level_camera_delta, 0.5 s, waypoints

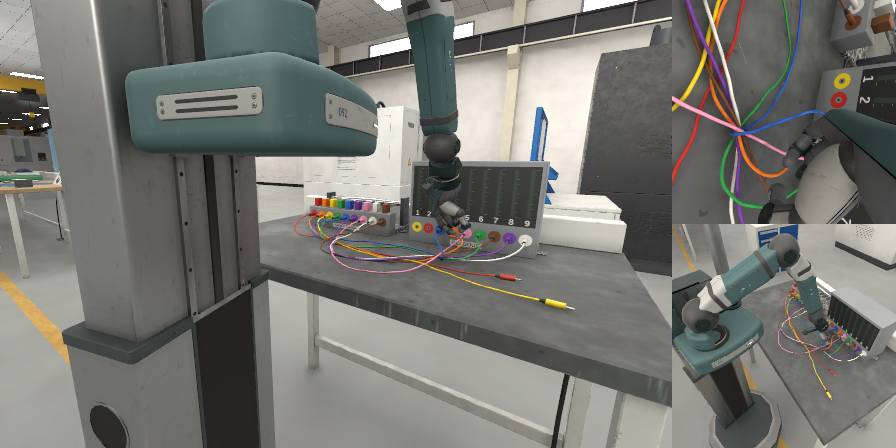R 320 184 778, 55 81 -22, -16 37 92, 12, tips 17 28 106, 18 66 108, 6 44 74. Base. Camera 260, 0 20 98, 100 0 0

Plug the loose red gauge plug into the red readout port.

R538520409535556499499t500500500i500501500m500500500
